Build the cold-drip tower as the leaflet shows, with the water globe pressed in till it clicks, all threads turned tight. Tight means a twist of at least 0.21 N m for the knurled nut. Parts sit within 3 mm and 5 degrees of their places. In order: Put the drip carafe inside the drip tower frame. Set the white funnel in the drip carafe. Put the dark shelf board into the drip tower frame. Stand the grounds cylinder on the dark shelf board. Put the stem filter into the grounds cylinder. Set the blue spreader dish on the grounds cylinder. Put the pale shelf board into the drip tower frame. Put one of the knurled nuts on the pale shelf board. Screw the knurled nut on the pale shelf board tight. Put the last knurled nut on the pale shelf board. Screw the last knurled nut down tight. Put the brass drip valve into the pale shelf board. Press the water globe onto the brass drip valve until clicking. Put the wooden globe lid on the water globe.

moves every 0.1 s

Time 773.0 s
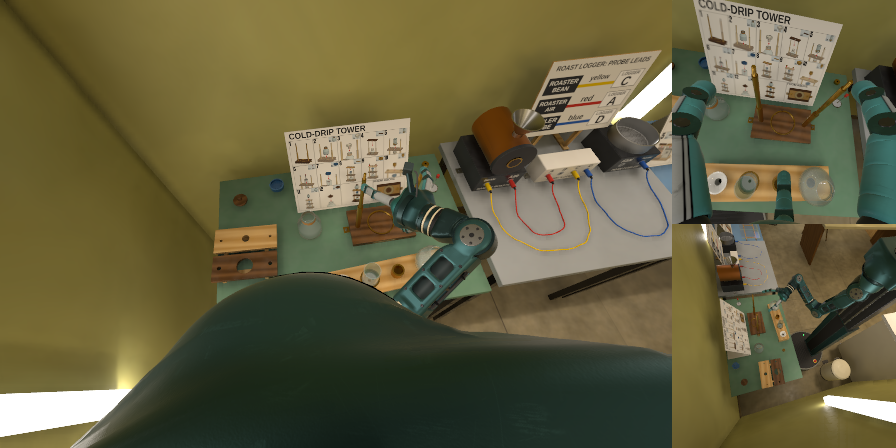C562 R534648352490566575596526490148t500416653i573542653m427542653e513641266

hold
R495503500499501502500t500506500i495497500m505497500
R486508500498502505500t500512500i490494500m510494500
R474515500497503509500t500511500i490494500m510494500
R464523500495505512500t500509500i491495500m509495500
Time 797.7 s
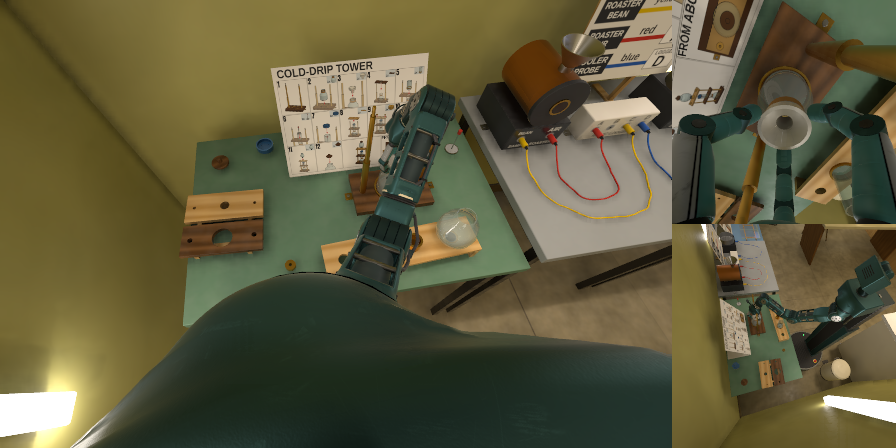C562 R537649380499600500516500401056t500464652i532518652m469518653e518617306

R499466500t500489500i510506500m490506500
R499455499t500485500i513508500m487508500
R497449498501500500500t500483500i516509500m485509499
R495448498501500500500t500482500i516509500m484509499
R491448496502499499500t500482500i516509500m484509500
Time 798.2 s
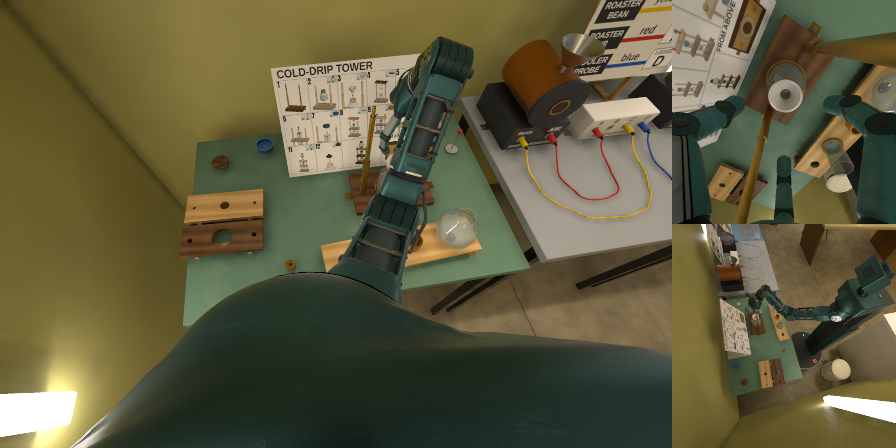C562 R536625379500600502516502401098t500443652i550529652m451528652e520609313

R486450494504499499500t500483500i516509500m484509500
R478455490507499498500t500487500m488507500
R469463486509498497500
R461482482511498497500
R455500480513498496500
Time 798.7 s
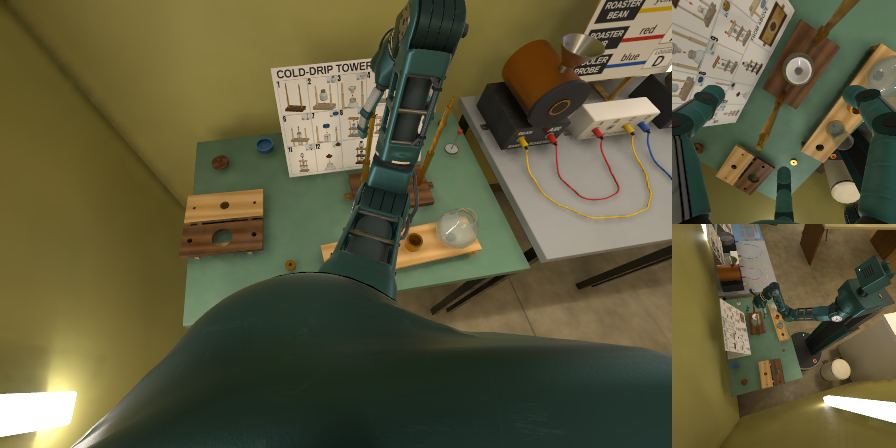C562 R522604374504598518520517403135t500424653i565538653m435538653e514608316

R454516480513497496500
R456525480513497497500
R458530481512497497500
R459531483511496497500
R459530484509495497500
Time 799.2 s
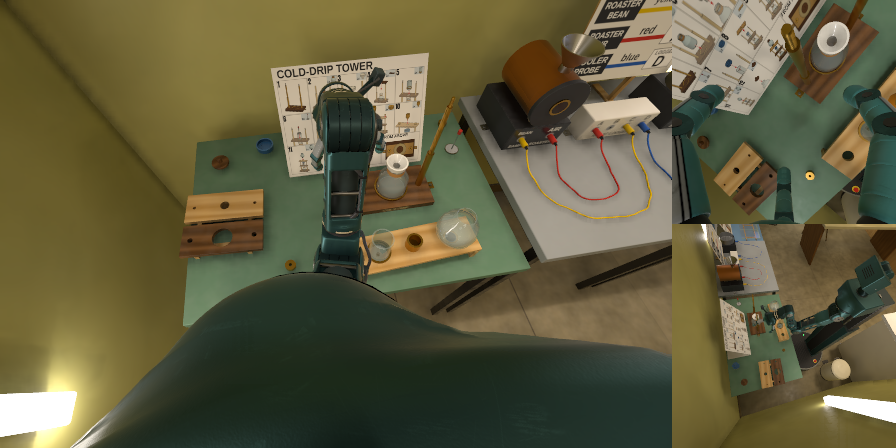C562 R499616364509591541527538411135t500424653i565538653m434538653e497630296

R458529485507494497500
R457529487506492497500
R456529488505491497500
R456528490503490497500
R455527491502489497500
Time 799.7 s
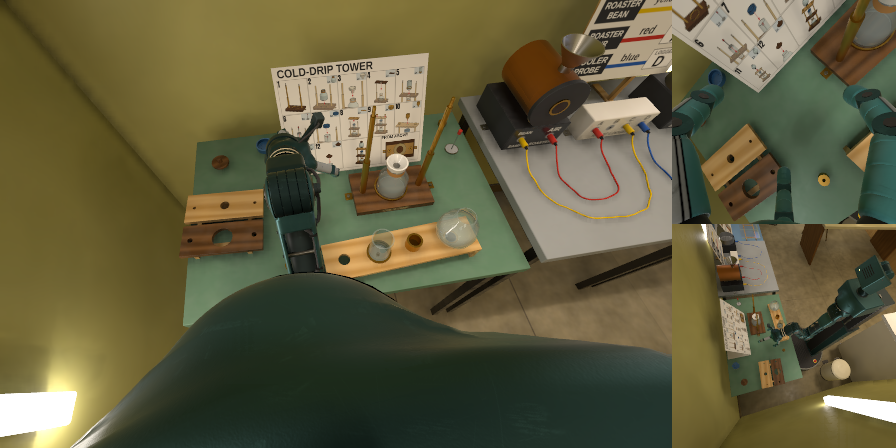C562 R478630358508585552540545420135t500424653i565538653m434538653e488641273

R455525493500488496500
R454525494498486495500
R455523496496485495500
R456521498494484496500
R457519499494483496500
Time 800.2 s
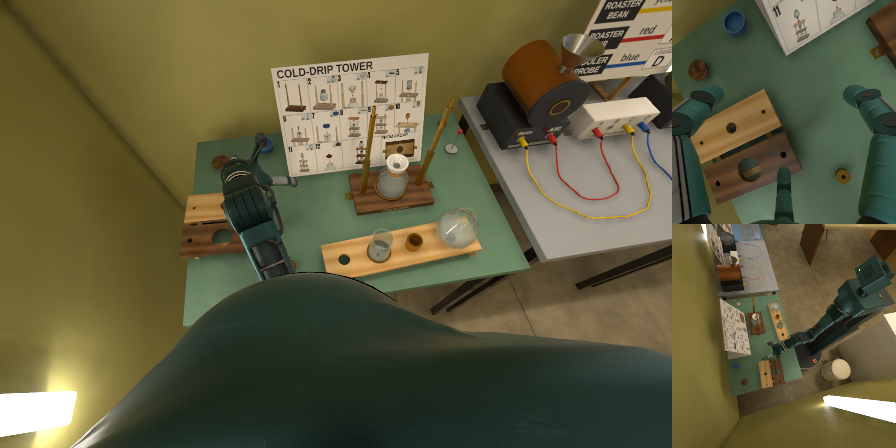C562 R450644354502587549565536433135t500424652i565538653m434538653e484642268

R459519499494484495500
R459519500494484495500
R460520500493484496500
R461521499493484497500
R464521499495485497500
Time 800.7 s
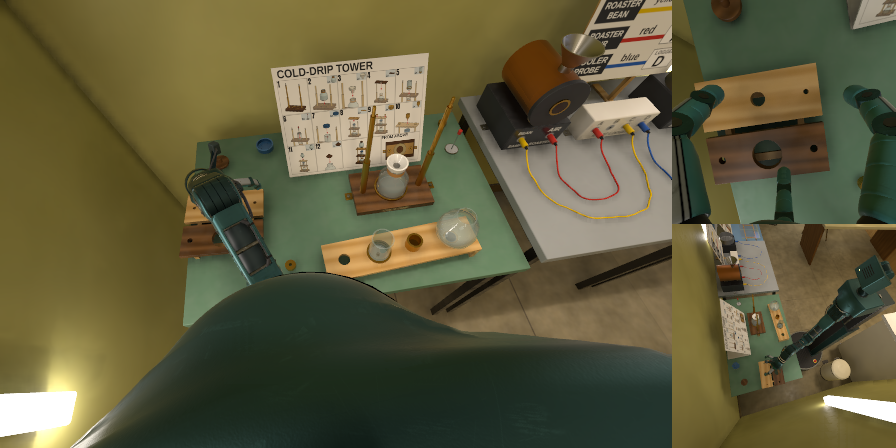C562 R430655354498592539584523450135t500424653i565538653m434538653e476638275

R473519500496489497500
R483515500497493499500
R493508500499496500500
hold
hold
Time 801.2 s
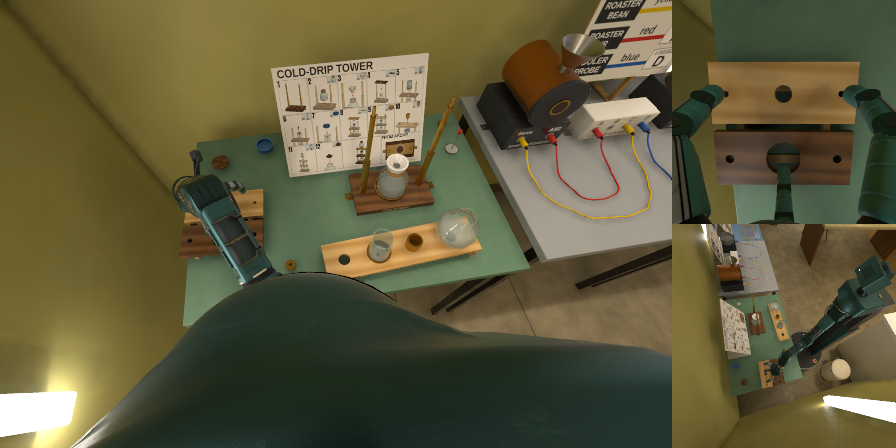C562 R419662353496594533591517463135t500424652i565538653m434538653e473637278

hold
R500500500
R500504500
R500511499
R499515498
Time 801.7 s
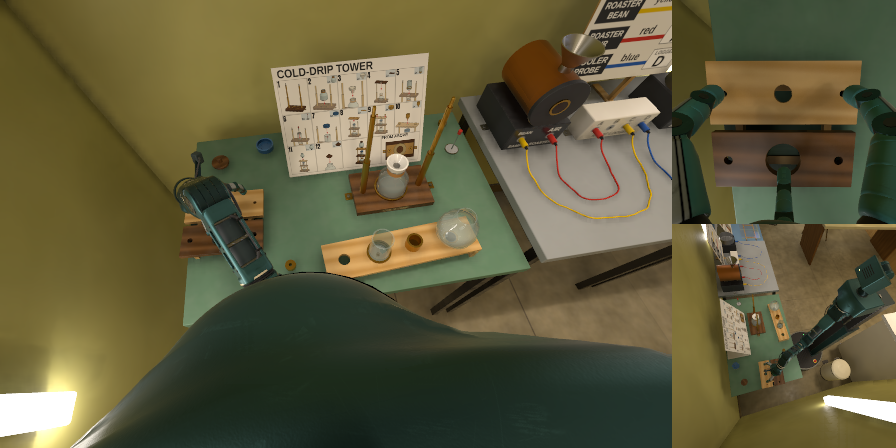C562 R419665353496594533591517463135t500424653i565538653m434538653e473637277

R499515496
R500512493
R501506490
R501501489
R502500489
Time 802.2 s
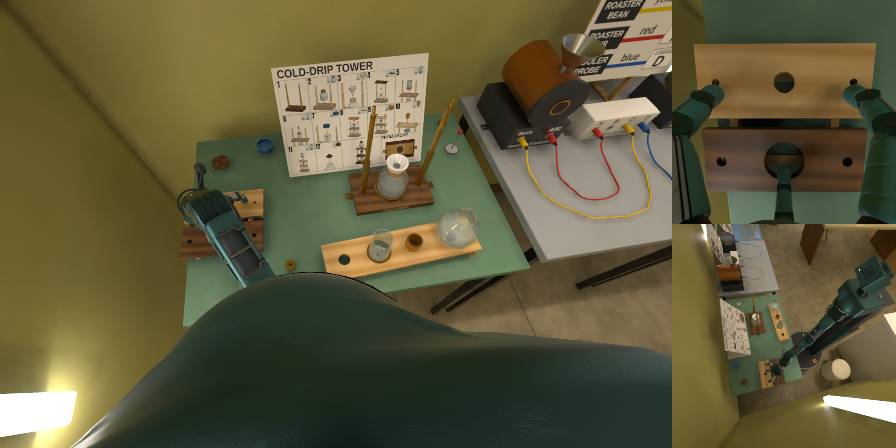C562 R419669349496594534591518463135t500424653i565538653m435538653e475639273

R501495492499500500500
R500487496498500500500
R500486497493500499500
R501495493487500498500
R501502489484501498500
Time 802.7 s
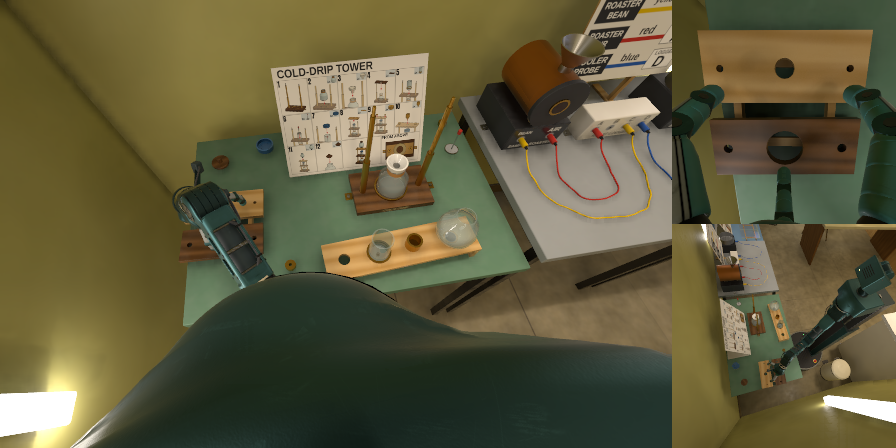C562 R420665345497597524591512461135t500424653i565538653m434538653e474638276

R501505488483501498500
R501505489485500499500
R501503492489500499500
R501501495493500499500
hold
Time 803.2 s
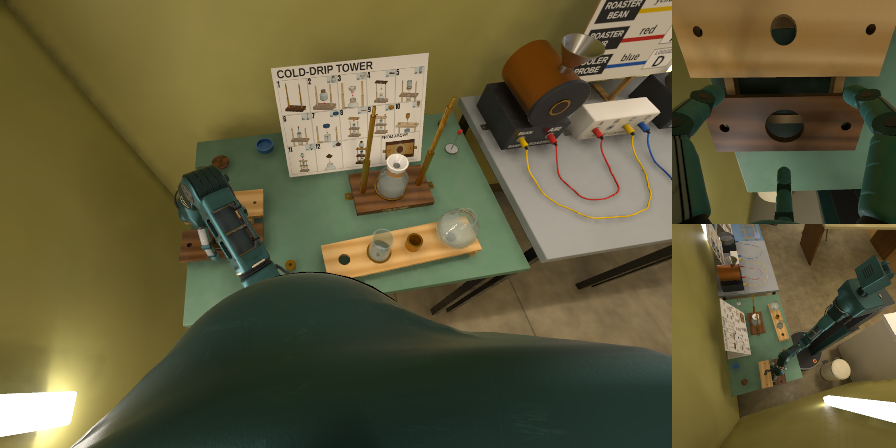C562 R420667339499600500591501459135t500424653i565538653m434538653e471635281

hold
hold
R500509501500499500500
R500517501
R501519500
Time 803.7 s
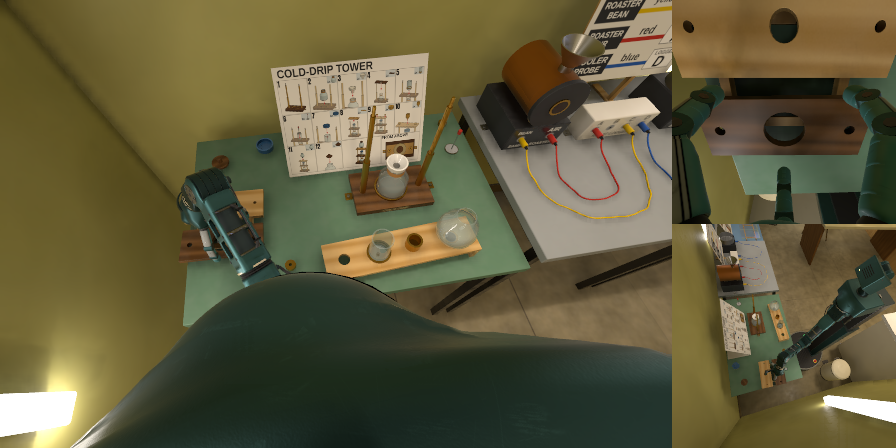C562 R420671339500600499592500460135t500424652i565538653m434538653e472635281

R501515500
R500508500
R500502500
hold
hold
R500500500500499500500t500505500i498499500m502499500
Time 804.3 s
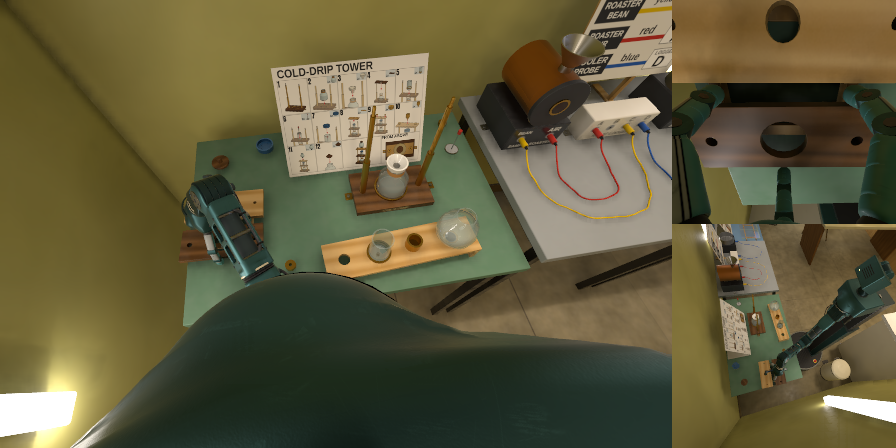C562 R420675339500600500592500460135t500424653i565538653m434538653e473636280

R500501500t500511500i493496500m507496500
R500501500t500513500i490494500m510494500
R500501500i490494500m510494500
Rt500497500i495497500m501500500
Rt500499501i494496501m509495502
Rt500506502i486492502m519489502
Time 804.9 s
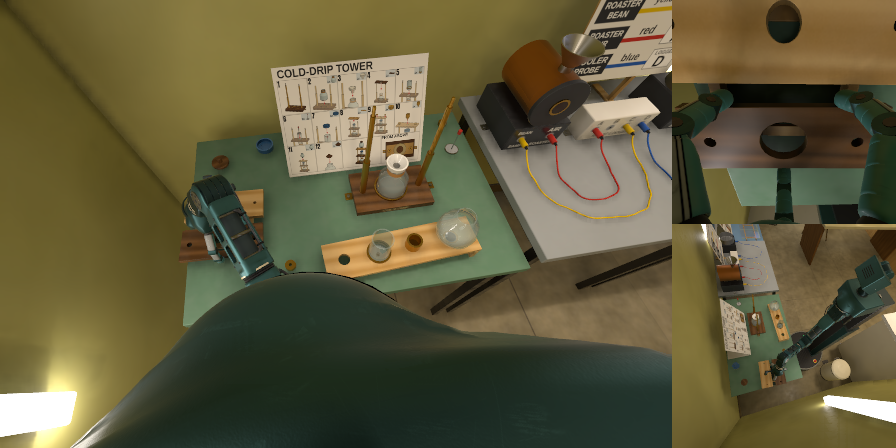C562 R420676339500600500592500461120t500432653i557533652m439535652e473636280

Rt500514501i479488500m524486501
hold
Rt500514500i479488499m526485500
R500499500
R500490500
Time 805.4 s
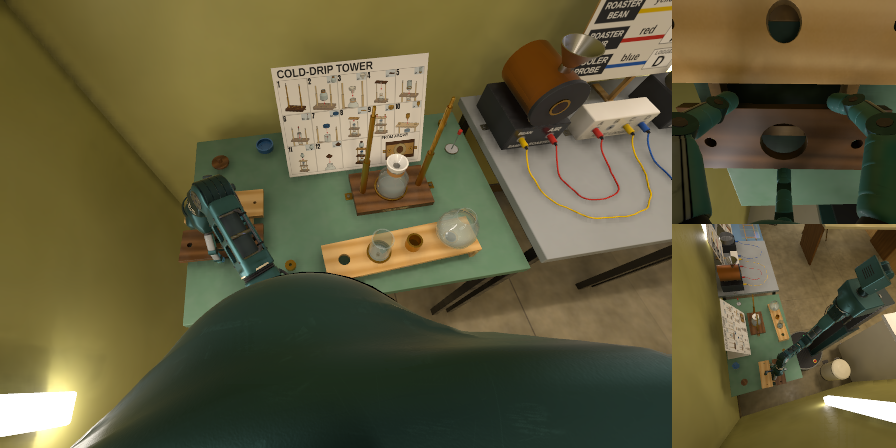C562 R420676339500600499592500461111t500439654i551529653m439535652e473636280

R500478500501500500500
R500464501501502500500m528484500
R501453502500503500500
R502447504499504500500
R504446506499505500500
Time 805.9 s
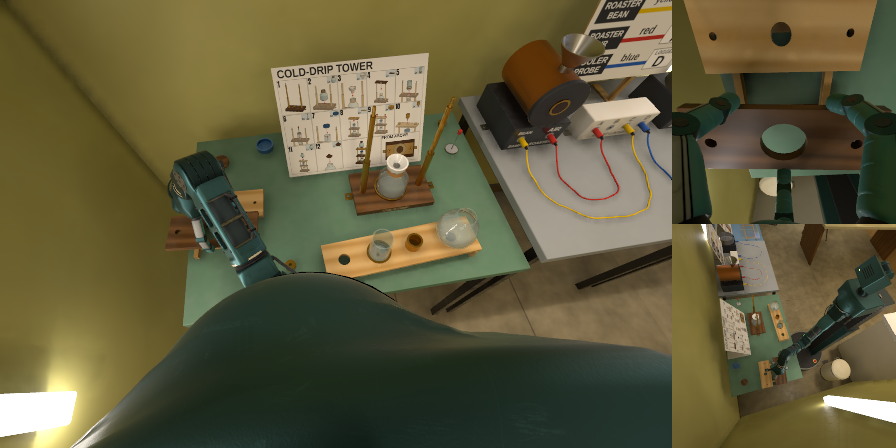C562 R421658340499600501591501458110t500440654i550529653m438536652e469632286

R506447509500505499500
R507447513500505499500
R509449517499505500500
R512451520499506500500
R515456525500507500500
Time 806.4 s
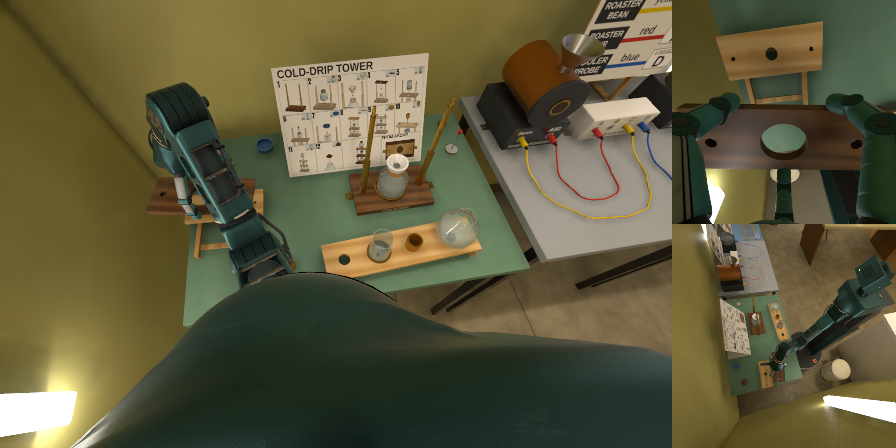C562 R425628348499600500586500448110t500440654i550529653m438536652e463619301

R518459530500507500500
R521465535500507499500
R522471539500507499500
R524478542500507500500
R527484544500507500500
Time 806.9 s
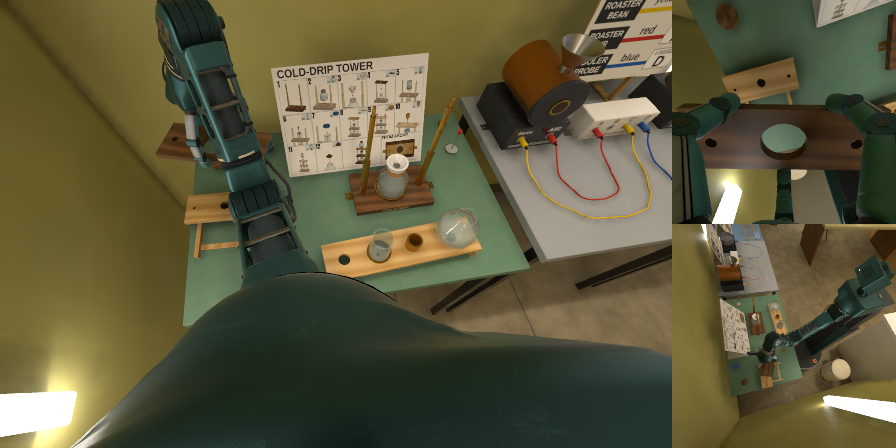C562 R437610368500600499578500437110t500440654i550529653m438536652e466603317

R530487543501507500500
R532488541501506500500
R536488537501506500500
R539487533501506500500
R543485527501505500500
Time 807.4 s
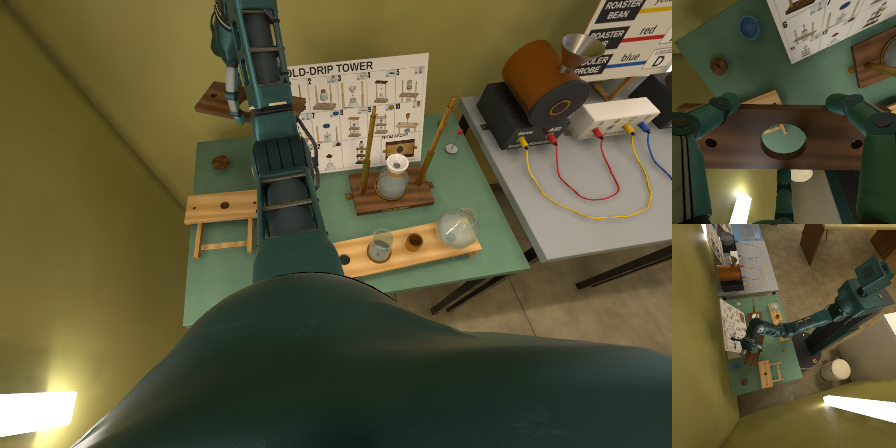C562 R455603389500600499570499428110t500440654i550529653m438536652e478588327

R547484522501504500500
R549483516501504500500
R550483511501503500500
R551483506500502500500
R551483502500502500500
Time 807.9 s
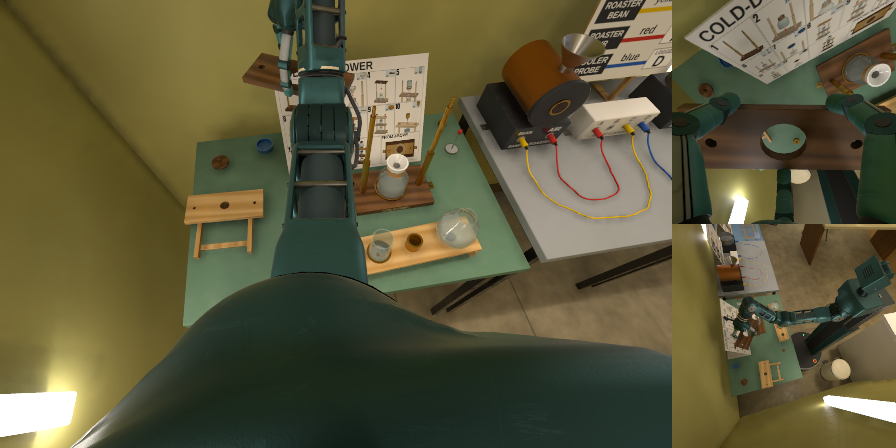C562 R482595397500600500565500424110t500440654i550529653m438536652e494578332

R550483498500502500500
R550483495
R550483492500501500500
R550483490
R550483489
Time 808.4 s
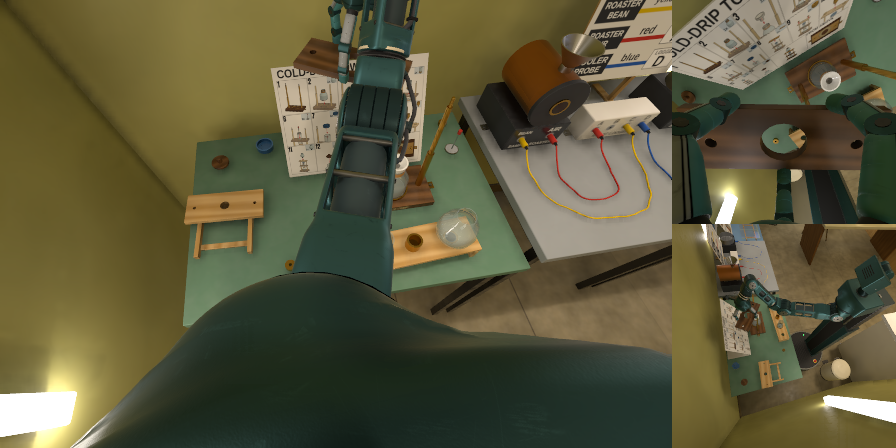C562 R507587395500600500563500422110t500440654i550529653m438536652e511571332

R550484489
R550485489
R549486488
R549488488
R548489489
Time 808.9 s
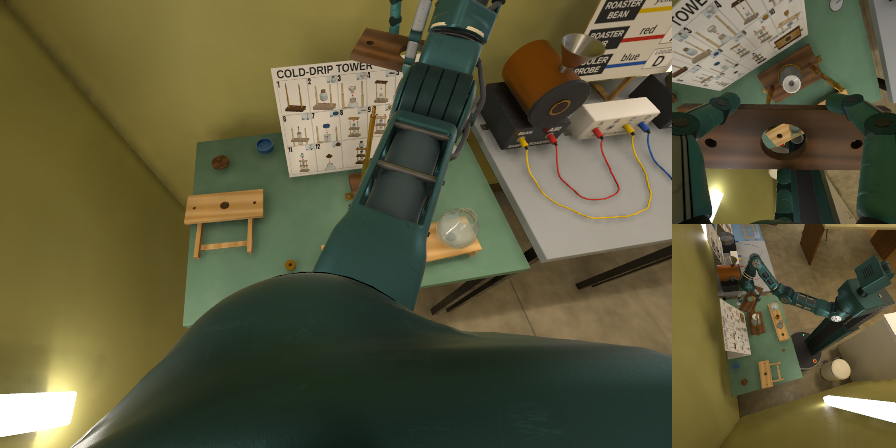C562 R537578388500600500563500423110t500440654i550529653m438536652e528561327

R547492489
R544497490
R533504492500501500500
R519508495
R507507499
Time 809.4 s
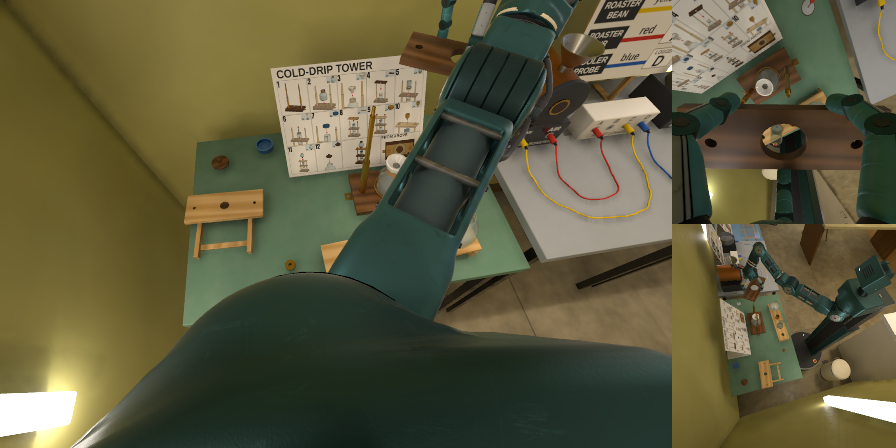C562 R557578384499600500563501422110t500440654i550529653m438536652e538554322

hold
hold
R500499499
hold
hold
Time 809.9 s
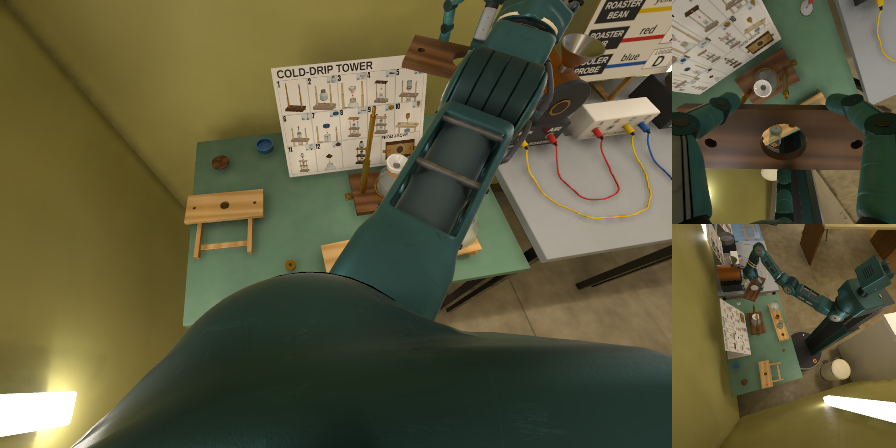C562 R558579384500600500563500422110t500440654i550529653m438536652e539554321

R499497500
R499490500e500491500
R499482500e500482500
R500477499e500477500
R500477499e500477500
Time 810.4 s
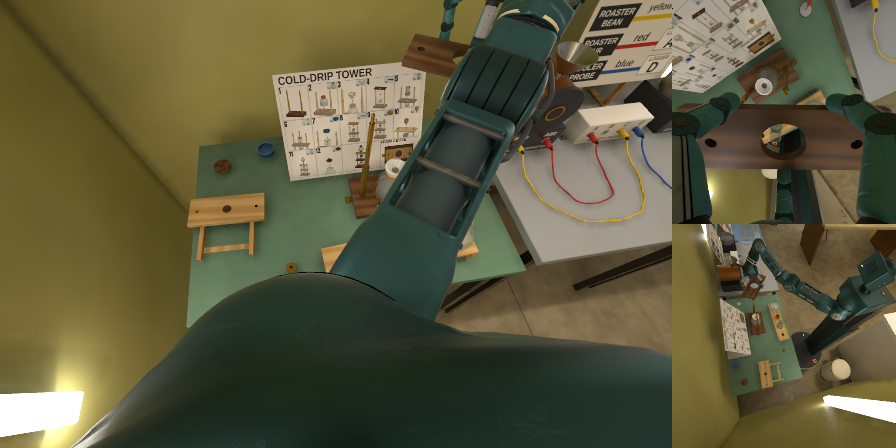C562 R558578384500600500563500422110t500440654i550529653m438536652e539554321

R500479500e500480500
R500487500e500487500
hold
hold
hold
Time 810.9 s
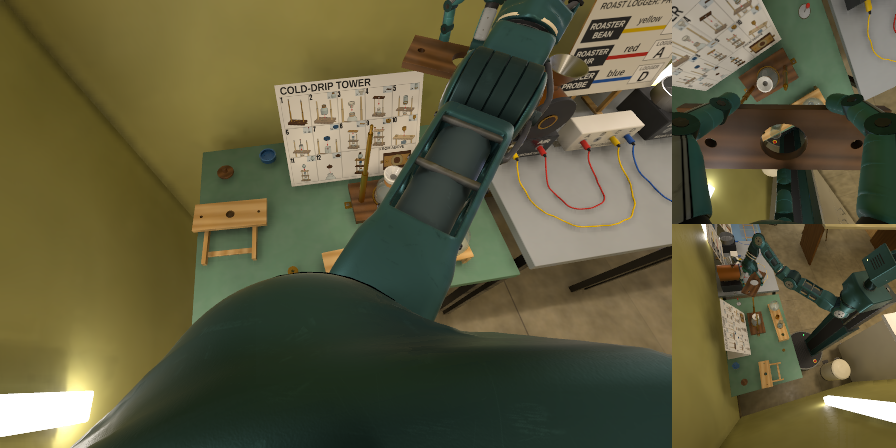C562 R558579384500600500563500422110t500440654i550529653m438536652e539554321

hold
hold
B500500504
B500500511
B500500520
R498499500 B500500530
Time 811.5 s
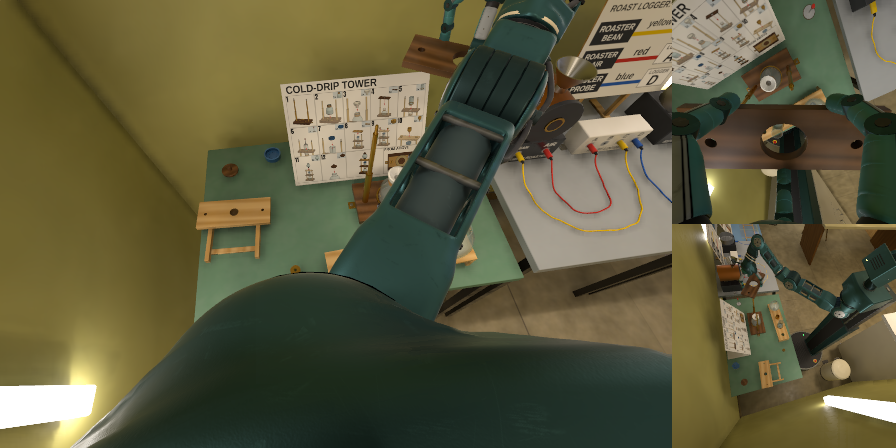C562 R558579384500600500562500422110t500440654i550529653m438536652e539554321

B500500539
B500500547
R498499500 B500500554
B500500561
B500500566
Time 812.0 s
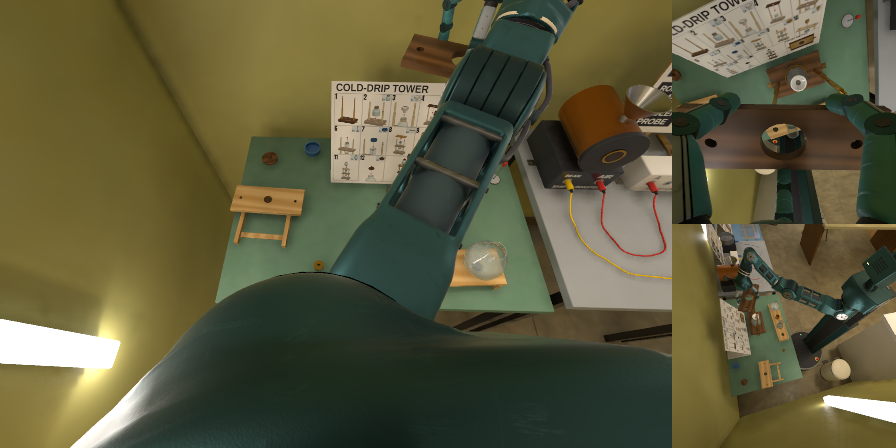C562 R557579384500600500563500422110t500440654i550529653m438536652e539554321

R499499500 B500500571
B500500575
R499499500500499500500 B500500579
B500500580
B500500581
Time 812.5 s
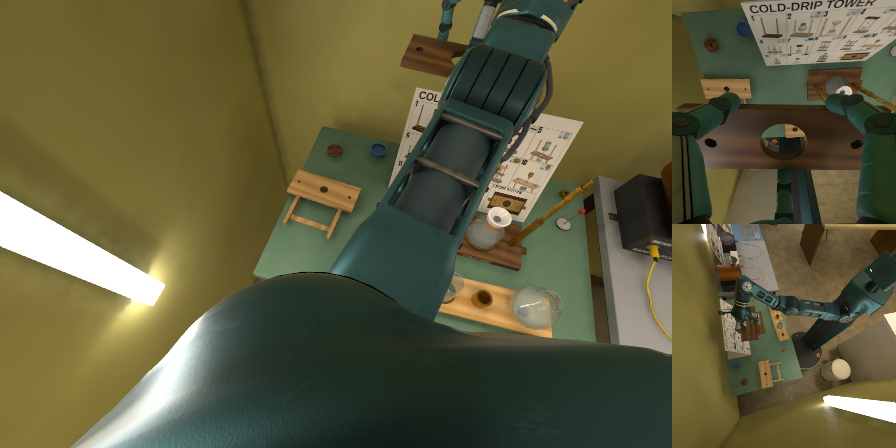C562 R557579384500600500563500422110t500440654i550529653m438536652e538554321

B500500581
B500500580
B500500578
B500500574
B500500570
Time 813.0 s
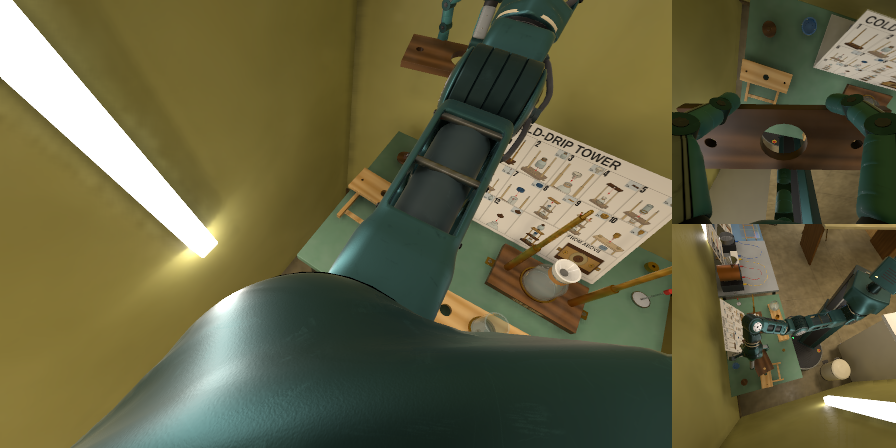C562 R557579384500600500563500422110t500440654i550529653m438536652e539554321

B500500564
B500500558
B500500551
R501500499 B500500544
B500500536
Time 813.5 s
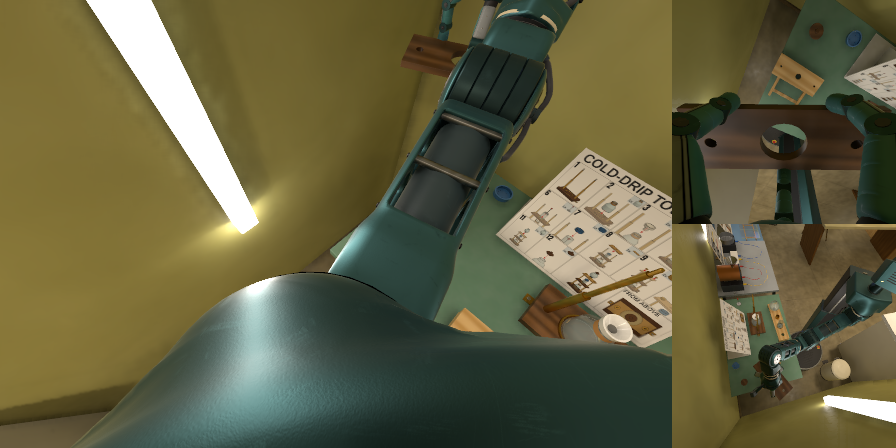C562 R557579384500600500563500422110t500440654i550529653m438536652e539554321

R501499499 B500500526
B500500517
R502499499500501500500 B500500508
B500500503
B500500501
